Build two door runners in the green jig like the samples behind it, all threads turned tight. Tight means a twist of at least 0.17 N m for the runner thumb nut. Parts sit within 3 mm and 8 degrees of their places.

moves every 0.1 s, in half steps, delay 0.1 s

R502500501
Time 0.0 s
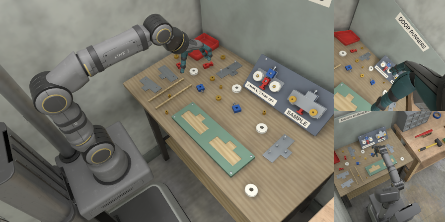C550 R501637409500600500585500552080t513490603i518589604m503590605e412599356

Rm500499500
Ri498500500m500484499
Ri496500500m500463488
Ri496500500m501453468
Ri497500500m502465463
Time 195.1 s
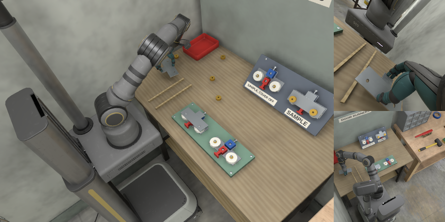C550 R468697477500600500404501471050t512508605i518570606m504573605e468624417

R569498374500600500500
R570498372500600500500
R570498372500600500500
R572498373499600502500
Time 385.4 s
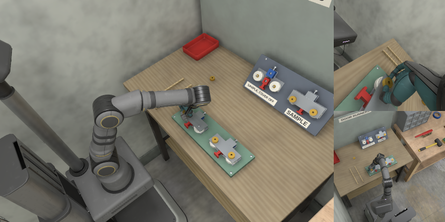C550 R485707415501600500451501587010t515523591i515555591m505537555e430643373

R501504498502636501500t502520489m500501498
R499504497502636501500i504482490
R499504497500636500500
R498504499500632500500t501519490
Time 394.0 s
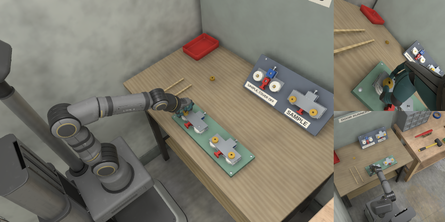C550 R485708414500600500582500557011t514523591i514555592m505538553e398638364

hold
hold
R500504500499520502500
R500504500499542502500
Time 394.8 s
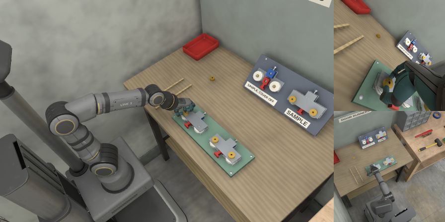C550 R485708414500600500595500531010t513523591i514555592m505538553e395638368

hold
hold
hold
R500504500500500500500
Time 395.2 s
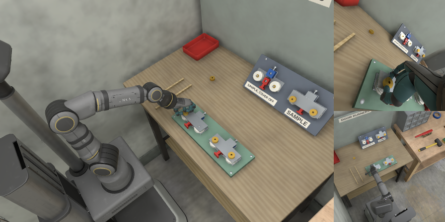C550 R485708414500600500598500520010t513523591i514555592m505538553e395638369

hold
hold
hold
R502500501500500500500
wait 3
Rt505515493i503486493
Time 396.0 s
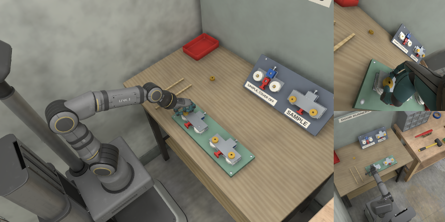C550 R485708414500600501598499520010t513524591i514555592m505538553e395638369

Rt501503499i501497499
Rt500499500i500501500
Rt499498500i499502500
Rt500497500i499502500
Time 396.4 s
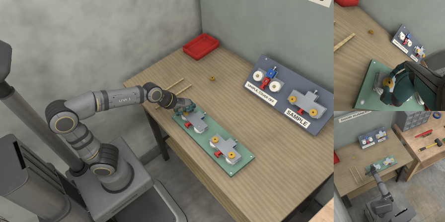C550 R485708414501600501598499520011t513523591i515556592m505538553e395638369

Rt499497500i499502500
Ri499502500
Rt500499500m500499503
Rt501500500m500500505
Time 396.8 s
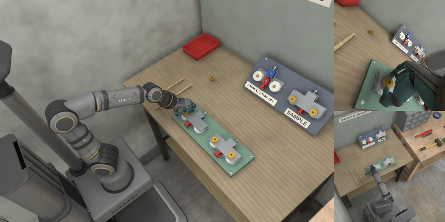C550 R485708414501600501598499520016t512519591i514559592m505538553e395638369

Rm500500505
Rt501500500m500500505
Rt501500500m500500505
hold
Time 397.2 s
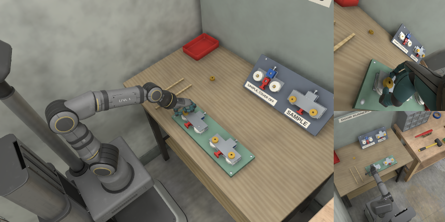C550 R485708414501600501598499520016t513519591i514559592m505537559e395638369

Ri500500499m500500502
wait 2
R500500500499498502500
R500500500497490501500
R500500500497460501500
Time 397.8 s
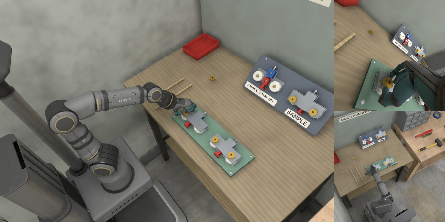C550 R485708414500600500598500520016t514519591i514559591m505537562e395638369

R500500500499428502500
R503500499500402500500
R503500499500390500500
R504500499501380498500
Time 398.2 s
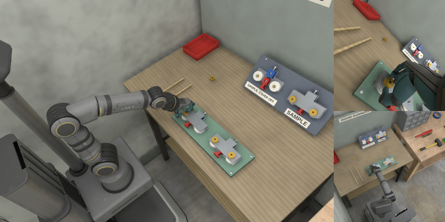C550 R485708414499600499582501557016t514519591i514559591m505537562e397638365

R504500501501368498500
R504498501503360499500
R503498503503354499500
R504498501503354499500
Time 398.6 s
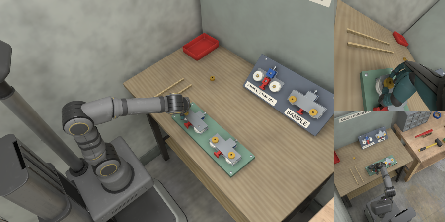C550 R485708414500600499523502597016t514519591i514559591m505537562e409637365

R502500501503354499500
R500500500502354501500
R498500499501354503500
R498500499499368502500
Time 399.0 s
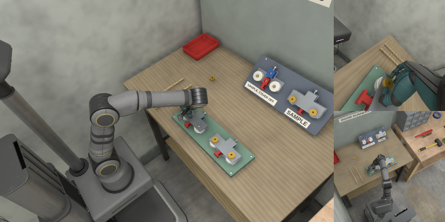C550 R485708415501600500443501582016t514519591i514559591m505537562e427642374

R501500498499390502500
R501500498499424502500
hold
R500500500500484500500
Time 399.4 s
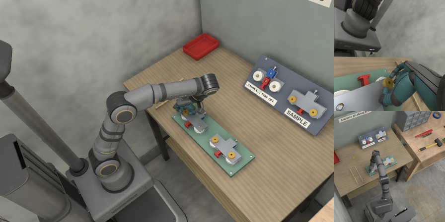C550 R485708414500600500407500536016t514519591i514559591m505537562e438648380

hold
hold
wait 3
Rt501505500i501495501
hold
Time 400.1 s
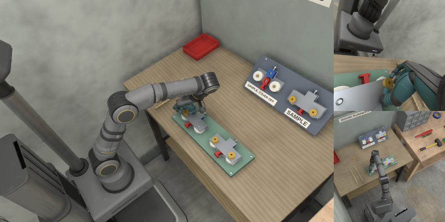C550 R485708415500600500405500532016t514519591i514559591m505537562e439649381

Rt500501500i500495500
R500498500t500503498i500496498
R500500500500510500500t501513494i502488493m500500498
R500500500500522500500t502522489i504481488m500500497
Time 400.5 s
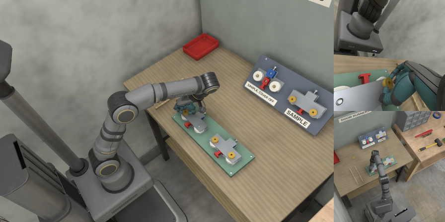C550 R485708414500600500405500532012t514521591i514555592m505537562e439649381

R500500500500540500500t503524488i505480486
R500502500500554500500t504525487i505478486m500500497
R503502499500562500500t505522490i504481489
R502502501502564501500t506521490m500500497
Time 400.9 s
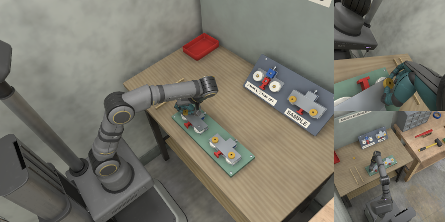C550 R485708414501600500415501553010t510523590i515555591m506537558e437647379

R502502501502562501500t507523488i504480488
R503502499500556500500t508525486i505479486m500500498
R503502499499540502500m500500498
Rt510524486m500500498
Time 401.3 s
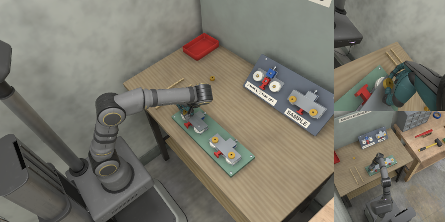C550 R485708415501600500437500578009t508523591i516554591m506537555e431644376

Rm500500498
hold
hold
R502500501t511523486i504480487m500501499
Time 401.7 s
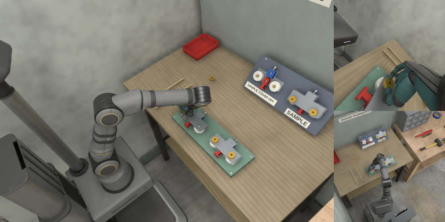C550 R485708414500600500442500581009t508524591i515554591m506537553e430643375

hold
hold
hold
hold
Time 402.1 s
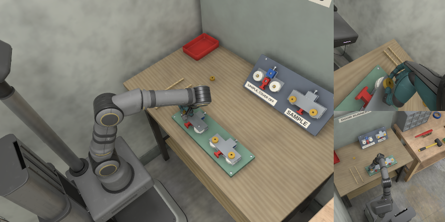C550 R485708414500600500442500581009t509524591i515554592m506538552e430643375

hold
Rt511523486
hold
Rt509517491i503485492
Rt503505498i501495498
Rt498499500i498500500
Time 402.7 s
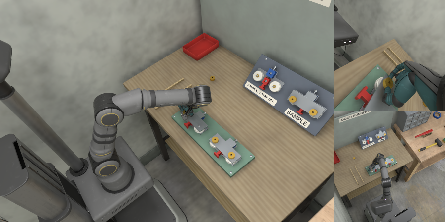C550 R485708415500600500442500581009t510524591i517554592m506538552e430643375

Rt497498500i496502500
Rt498497500i498502500
Rt499497500i499503500
Rt499497500i499503500
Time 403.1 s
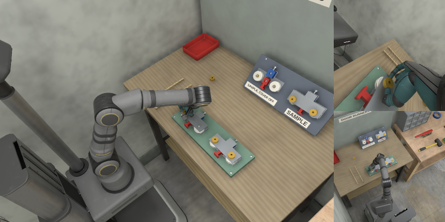C550 R485708415500600500442500581012t508522591i515556592m506538552e430643375

Rt501499500m500499502
Rt504500500m500500505
Rt505500500m500500506
Rm500500505
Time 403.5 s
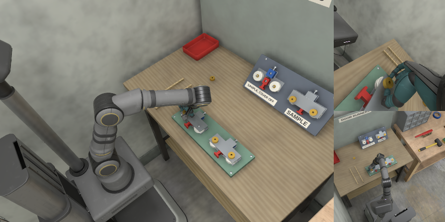C550 R485708415500600500442500581016t509520591i514559592m506537555e430643375

Rm500499504
Rt502500500m500499504
hold
hold
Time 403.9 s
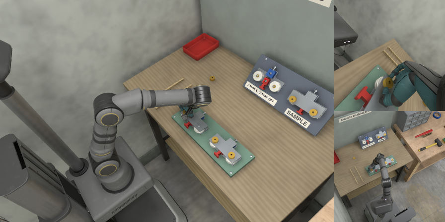C550 R485708415500600500442500581016t513519591i514559592m506537561e430643375

Rt500497500i500503500
Rt499492500i499509500
Rt498492500
R501498498i499505499
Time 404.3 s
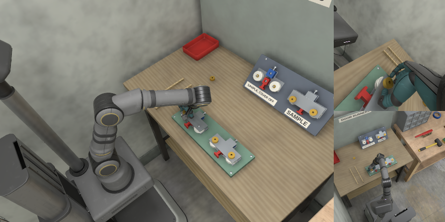C550 R485708415500600500442500581023t513514591i514565592m506536562e430643375

Rt500498499
R501494498
R500484500
R501468503
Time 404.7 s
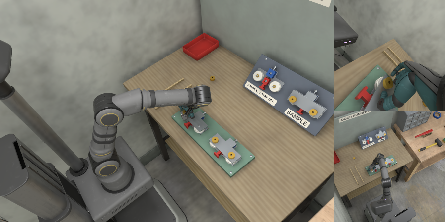C550 R485707414500600500442500581028t513511590i513568591m506536562e430643375

R509450512500508500500
R519440528500520500500
R538452560500542500500
R558470593500564500500
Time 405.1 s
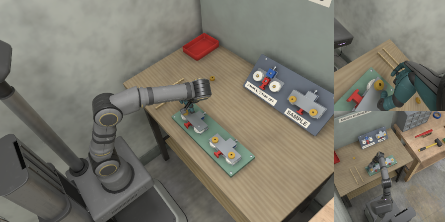C550 R487700417500600500447500585028t513511590i513568591m506536562e429642375

R576488624500586500500
R589496643501600498500
R594498651503606499500
R595500654503608497500
